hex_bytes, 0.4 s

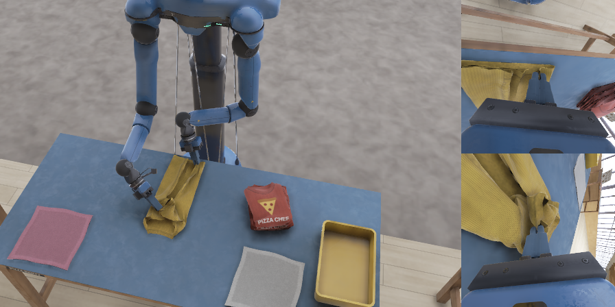R -293 1651 1073, 63 59 -50, 40 -80 -44, 2. L -139 1663 1341, 24 91 -35, 94 -31 -16, 3. Base. Camera 1691, 1 77 64, 100 -1 0

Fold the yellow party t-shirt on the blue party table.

7F87F57FB800800800C0C8008008007FB80A7E6BEC800800800
